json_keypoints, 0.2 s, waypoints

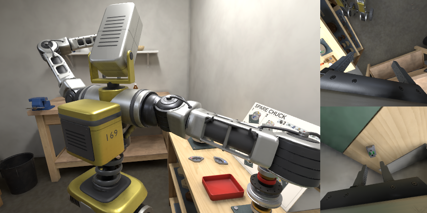R 221 -743 59, 40 5 -92, -12 99 0, 36. L 331 316 411, 0 0 -100, 0 100 0, 110. Base. Camera -373 -436 509, 82 49 -28, 51 -86 -3
{"right": {"points": [173.5, -749.2, 168.4, 224.8, -771.1, 58.5, 217.9, -715.5, 58.5]}, "left": {"points": [331.3, 315.7, 530.9, 331.2, 380.6, 410.9, 331.4, 250.6, 411.0]}, "base": [0.0, 0.0, 0.000]}

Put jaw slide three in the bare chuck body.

{"right": {"points": [173.1, -748.6, 157.3, 225.0, -770.7, 47.7, 218.3, -715.1, 47.6]}, "left": {"points": [331.2, 315.7, 530.8, 331.1, 380.7, 410.8, 331.3, 250.7, 410.8]}, "base": [-0.1, 0.0, 0.000]}
